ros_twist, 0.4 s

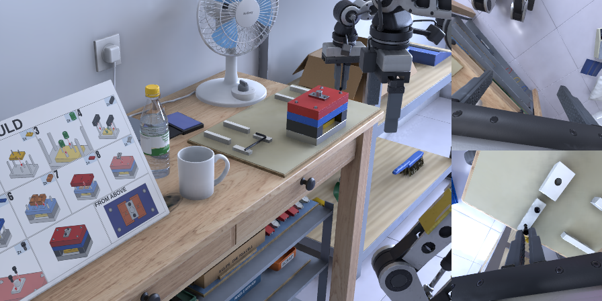R 249 -480 55, 0 -1 -100, 100 7 0, 9. L 339 219 283, 0 0 -100, 0 100 0, 110. Base. Camera 668 1279 754, -5 -89 -46, -100 5 0

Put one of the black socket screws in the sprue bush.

right_twist: {linear: {x: 0.078, y: 0.124, z: 0.143}, angular: {x: 0.01, y: 0.01, z: 0.50}}
right_gripper: {position: 0.000}
left_twist: {linear: {x: 0.000, y: 0.000, z: 0.000}, angular: {x: 0.00, y: 0.00, z: 0.00}}
left_gripper: {position: 0.110}
cmd_vel: {linear: {x: 0.000, y: 0.000}, angular: {z: 0.000}}
